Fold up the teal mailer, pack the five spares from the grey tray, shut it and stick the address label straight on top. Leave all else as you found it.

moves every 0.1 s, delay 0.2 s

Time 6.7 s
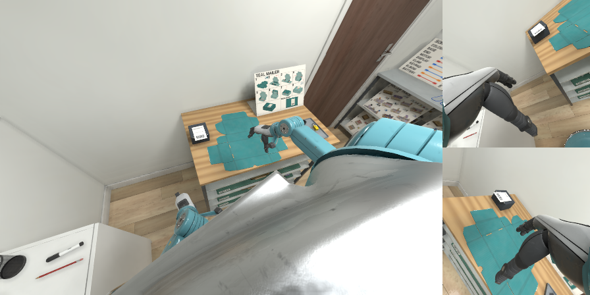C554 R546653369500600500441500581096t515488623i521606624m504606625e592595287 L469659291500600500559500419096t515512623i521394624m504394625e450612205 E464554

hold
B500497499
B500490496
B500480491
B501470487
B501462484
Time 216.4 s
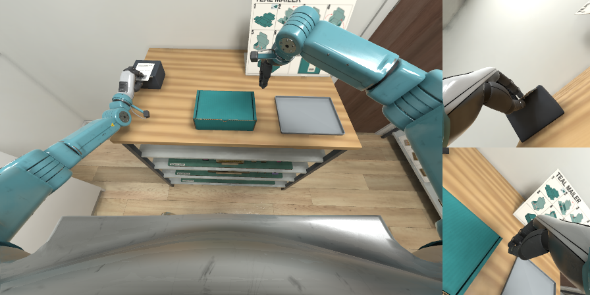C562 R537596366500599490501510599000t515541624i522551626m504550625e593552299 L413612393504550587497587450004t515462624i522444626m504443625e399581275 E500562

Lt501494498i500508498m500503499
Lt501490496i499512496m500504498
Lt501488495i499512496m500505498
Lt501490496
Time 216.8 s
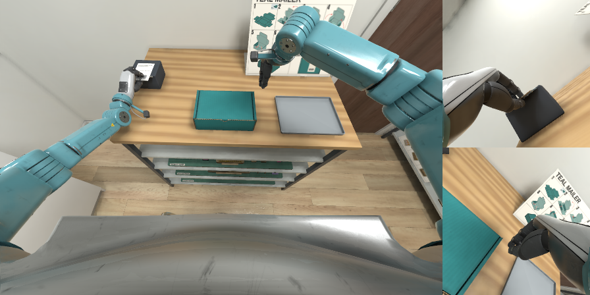C562 R537596366500599490501510599000t515541624i522551626m504550625e593552299 L413612393504549587498587451001t515460624i522445626m504444625e399581275 E500562

Lt501491497
hold
L501502499
L500498493
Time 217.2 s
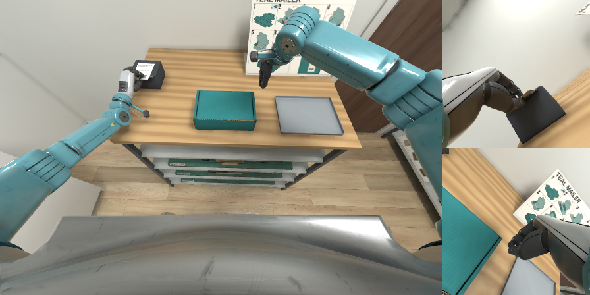C562 R537596366500599490501510599000t515541624i522551626m504550625e593552299 L413611393504549587498587451000t516458624i522446626m504445625e399581275 E500562

L500493486
L499488480t501490496i498512495m501504498
L498484479
L498479480
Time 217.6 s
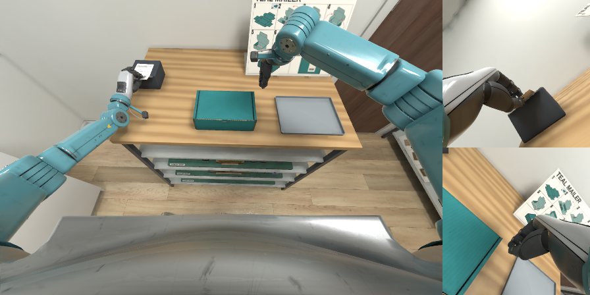C562 R537596366500599490501510599000t515541624i522551626m504550625e593552299 L413609389504550587497587450000t515458624i522447626m504445625e397582271 E500562

L499474478
L500468475
L504467474i499508497e477485479
L518473476e483486487
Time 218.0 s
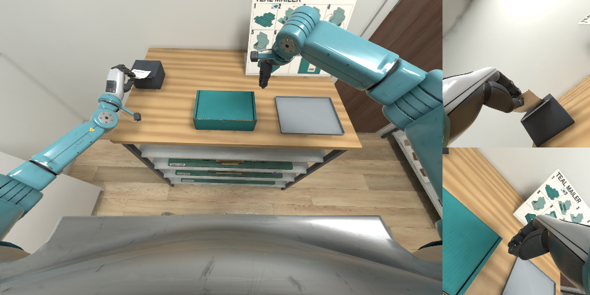C562 R537596366500599490501510599000t515541624i522551626m504550625e593552299 L412600379504550587498587450000t515458624i521449625m504446624e389581260 E500562

Ri499498499 L533481479e493493495
L544488483e503503503
L550494487e512511508
Ri500497499 L552497489e518516511
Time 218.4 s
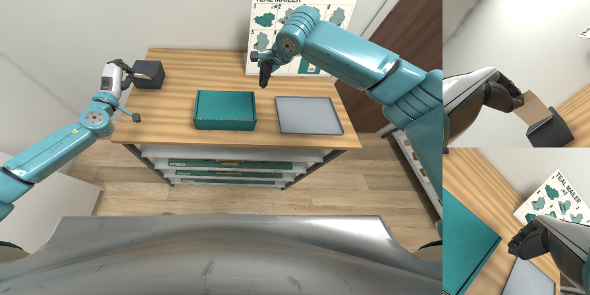C562 R538596366500599490501510599000t515541624i521551626m504550625e593552299 L422589369504550587497587450000t515458624i521448625m504446624e382577254 E500562

L552497488499499500500e522518512
L552497488e525519513
L553497488e528519514
L553497488e531519513
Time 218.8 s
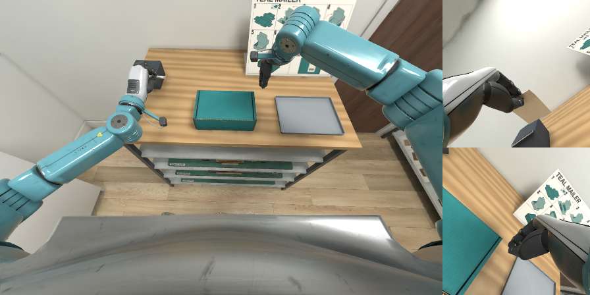C562 R537596366500599490501510599000t515541624i522551626m504550625e593552299 L445587364503551586498586449000t515458624i521448625m504446624e389583258 E500562

L552497488e535519513
L552497488e538518512
L552497489e540516511
L551497489e543514510
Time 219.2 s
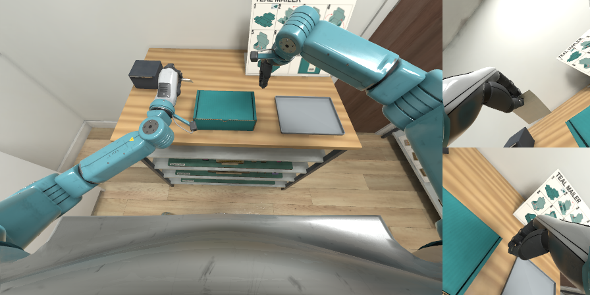C562 R537596366500599490501510599000t515541624i522551626m504550625e593552299 L467586359503551586498586450000t515458624i521448625m504446624e402591264 E500562

L552497488499500500500e544512509
L552497488e546509508
L548496489e543506506
L530498492e527503503
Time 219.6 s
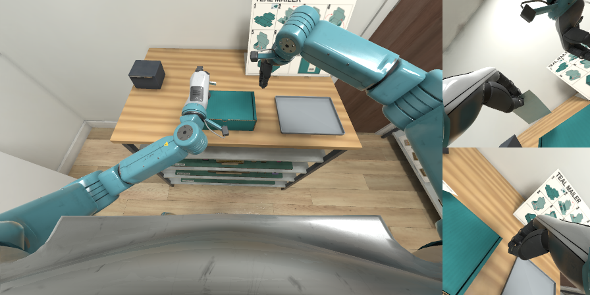C562 R537596366500599490501510599000t515541624i522551626m504550625e593552299 L490585354503551586498586449000t515458624i521448625m504446624e421597269 E500562

Le510500501
L500500500500500499500
hold
hold
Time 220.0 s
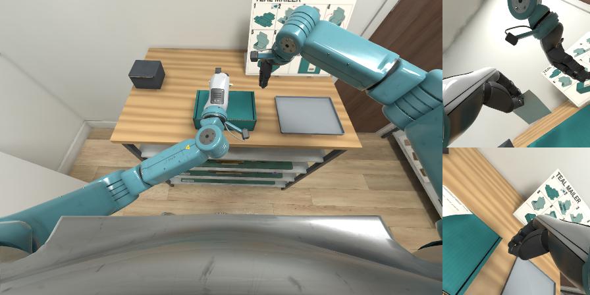C562 R537596366500599490501510599000t515541624i522551626m504550625e593552299 L500584352503551586498586449000t515458624i521448625m504446624e433599270 E500562

L504509502500499497500
L507517505500499494500
L508520506500498492500
L507519505499498493500
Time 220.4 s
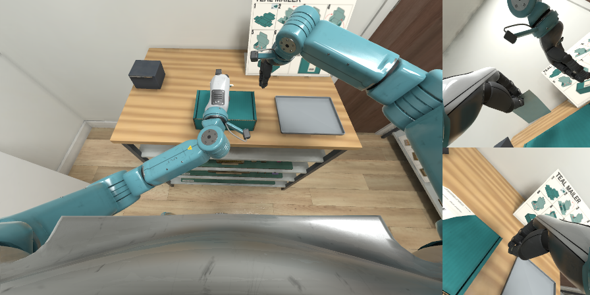C562 R538596366500599490501510599000t515541624i522551626m504550625e593552299 L501586352504551586502586449000t515458624i521448625m504446624e434599270 E500562

L504517502499499496500
L501516499
L500515495e497501497
L500514492
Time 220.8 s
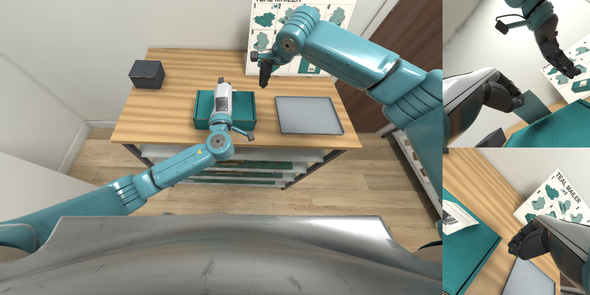C562 R537596366500599490501510599000t515541624i522551626m504550625e593552299 L504594354506551586510585448000t515458624i521448625m504446624e438601268 E500562

L499514490
L500515490
L500514491
L500513493
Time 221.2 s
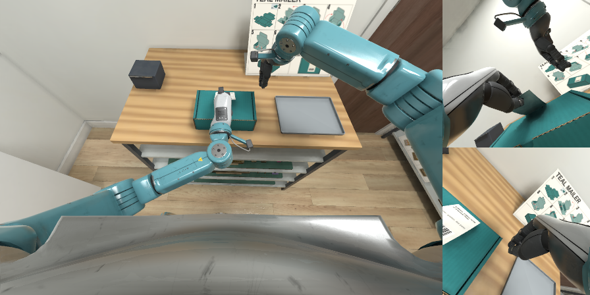C562 R537596366500599490501510599000t515541624i522551626m504550625e593552299 L504601350506551586510585448000t515458624i521448625m504446624e437602265 E500562

L499514494
L499514494
L500508496
hold
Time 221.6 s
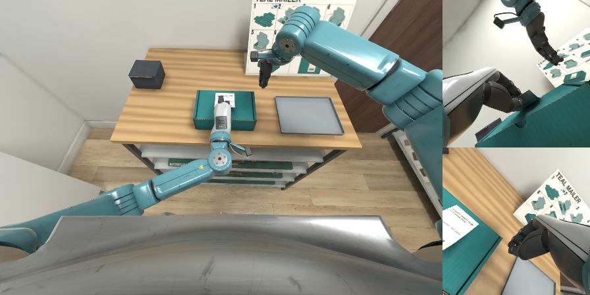C562 R537596366500599490501510599000t515541624i522551626m504550625e593552299 L504607347506551586510585448000t515458624i521448625m504446624e436603262 E500562

hold
L500500500
hold
R489502499
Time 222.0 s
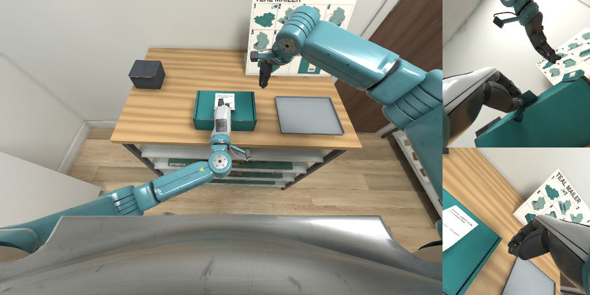C562 R537596366500599490501510599000t515541624i522551626m504550625e593552299 L504608347506551586510585448000t515458624i521448625m504446624e436604261 E500562

R470506499
R456508499
R452509499500501500500
R453509498e462502510
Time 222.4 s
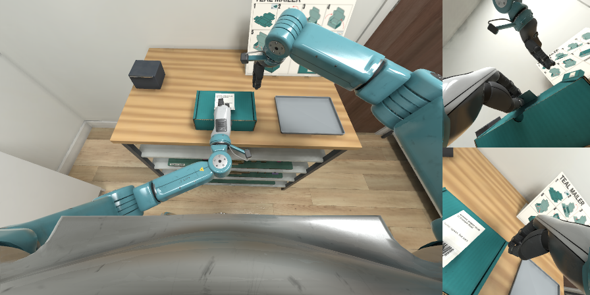C562 R529598366500599490501510599000t515541624i522551626m504550625e589553301 L504608347506551586510585448000t515458623i521448625m504446624e436604262 E500562

R454509498e462501508
R460512499e465503505
R471519499 Lm500503500
R483521500
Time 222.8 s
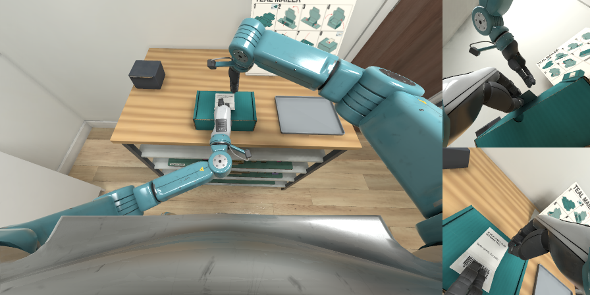C562 R509602365500599489502511599000t515541624i522551626m504550625e572554305 L504608347506551586510585448000t515458624i521448625m504446624e436603262 E500562

R493518500
R498513500
R500512500
R501513499
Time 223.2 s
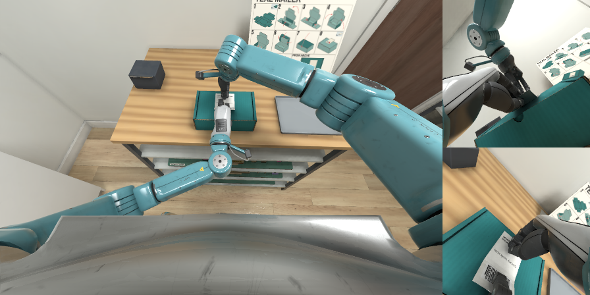C562 R503609365500599490502510599000t515541624i521550625m504550625e564557305 L504608347506552585510585448000t515458624i521448625m504446625e436604262 E500562

R501512498
Rt501504499i500501500
hold
hold
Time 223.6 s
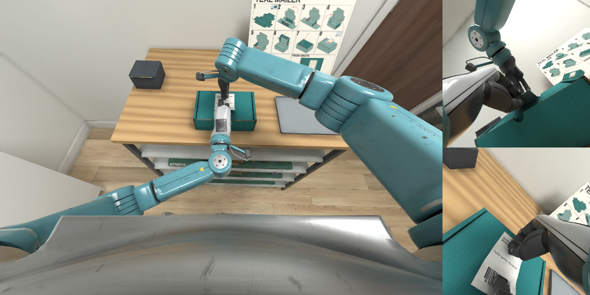C562 R503610366499600491502509600000t514539624i521548624m505549624e564558305 L504608347506551586510585448000t515458624i521448625m504446625e436604262 E500562

Rt501509497i500498499m500499499 Lt501495498i500504498m500502499
Rt503521491i499490495m500495497 Lt500499500i500501500m500501500
Rt505531484i498483491m500492495 Lt500501500i500499500m500499500
Ri498483491 Lt500502500i500498500m500498500
Rt506529486 Lt500502500i500497500m500497500
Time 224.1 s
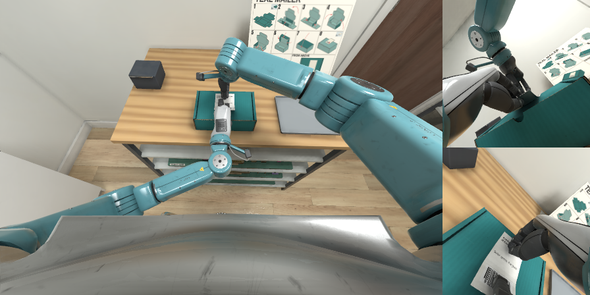C562 R503610366499600491502509600000t513542623i522547624m504548624e564558305 L504608347506551586510585448000t515459624i521448626m504446625e436604262 E500562

Ri498483491 Lt500503500i500497500m500496500
Lt500509500i500491500m500493500
Lt501510500m500495500
Lt501510500i500494500
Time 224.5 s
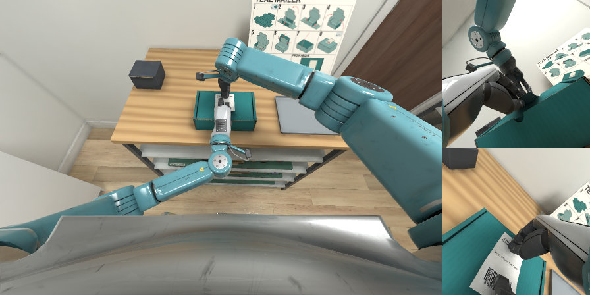C562 R503610366499600491502509600000t512545622i521547624m503548624e564558305 L504608347506551586510585448003t514462624i521445625m504442625e436604262 E500562

Lt501507500
hold
Lt501504501
L501501495
L500501487
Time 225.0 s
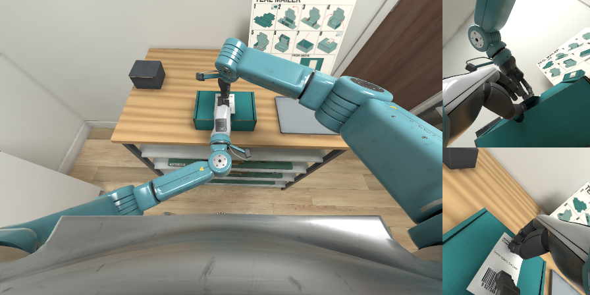C562 R503610366499600491502509600000t512545623i521547624m503548623e564558305 L503608347506551586510585448017t515470623i521438625m504438625e436603262 E500562

L500501479
L501501475t500503501
L501501479
L500501490500500500500t499503501
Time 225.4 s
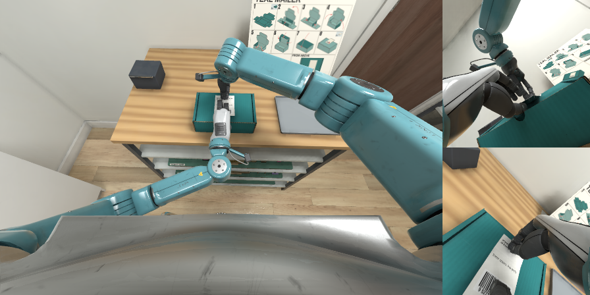C562 R502610365499600490502510599000t512545623i521546623m503548623e564558305 L503608342506551586510585449017t516470624i521438625m504438625e435604260 E500562

hold
Lt499501500
L500501502
L487499502500504501500e479497503
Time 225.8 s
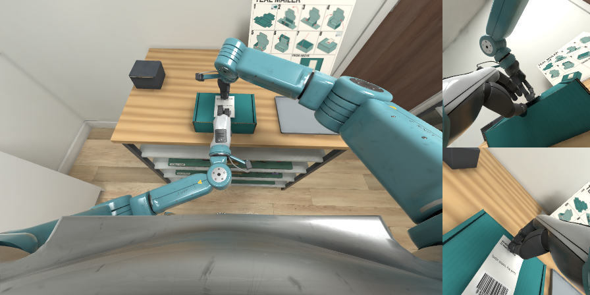C562 R502610366499600490502510600000t512545623i521546623m503548623e563558305 L503608338506551586510585449018t515471625i521438625m504438625e434606257 E500562

L464494501500510503500t500501500e445490503
L447490500501515505500t500498500e423480500
L442489499501517505500t498497500e418468496
L444489499501517505500e422458494
